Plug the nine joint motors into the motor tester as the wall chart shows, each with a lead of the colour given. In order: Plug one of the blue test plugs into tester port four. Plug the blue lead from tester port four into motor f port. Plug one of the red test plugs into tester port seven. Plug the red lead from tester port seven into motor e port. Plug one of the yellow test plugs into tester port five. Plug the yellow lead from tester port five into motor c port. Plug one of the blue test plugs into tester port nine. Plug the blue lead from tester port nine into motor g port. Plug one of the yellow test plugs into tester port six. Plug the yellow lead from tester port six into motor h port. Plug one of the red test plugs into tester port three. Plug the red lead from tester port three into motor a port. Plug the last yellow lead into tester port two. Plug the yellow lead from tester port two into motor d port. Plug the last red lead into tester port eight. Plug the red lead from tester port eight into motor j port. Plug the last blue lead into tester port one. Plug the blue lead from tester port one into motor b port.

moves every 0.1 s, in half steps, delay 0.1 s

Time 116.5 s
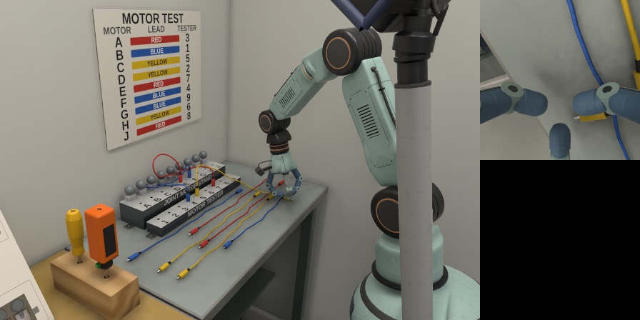C522 R542637523522597487486517598024t500480632i517510633m483510632e565519476

R497494516490464506500
R497496516490464506500
R497496516491464505500
R497494516489464504500
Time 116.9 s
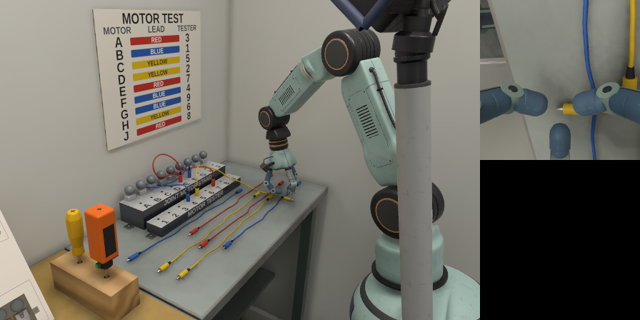C522 R541636526521597486462522590024t500480632i517510633m483510632e564520477

R497494516489464504500
R497496516489464504500
R498496514490464502500
R498496514488464501500
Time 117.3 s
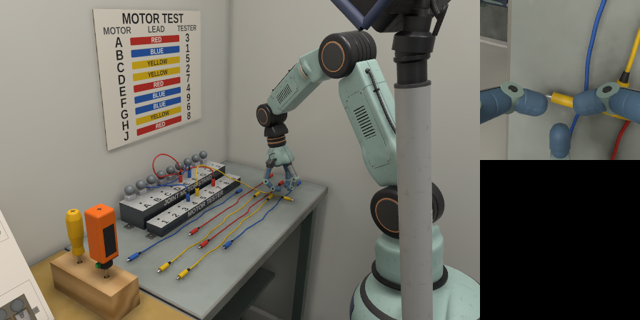C522 R541634529523596484439527574024t500480632i517510633m483510632e563522480

R497496516488466501500
R498496514491470500500
R497496510492474498500
R497498507494482499500
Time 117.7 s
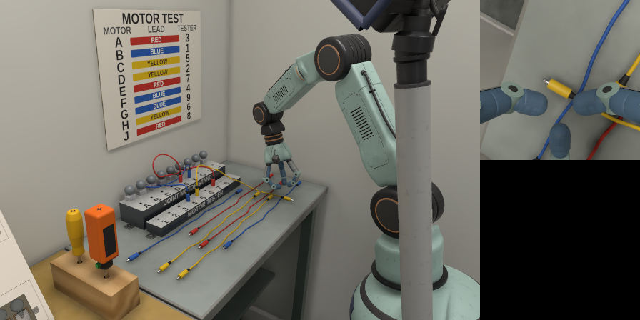C522 R540633533528595482422533553024t500480632i517510633m483510632e561524483

R498500504498490499500
R501500503500494500500
R499498502498496499500
hold
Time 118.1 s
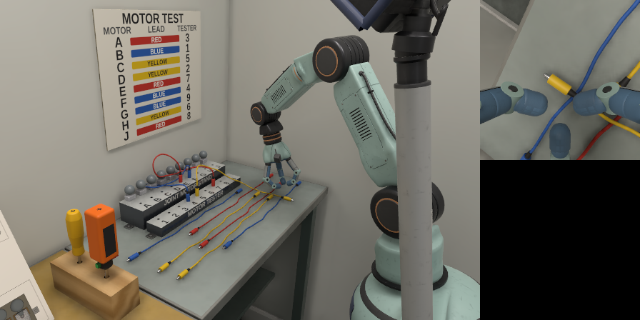C522 R540633533529594482419534548024t500480632i517510633m483510632e560525484

R499500502500498500500
hold
hold
R507514495
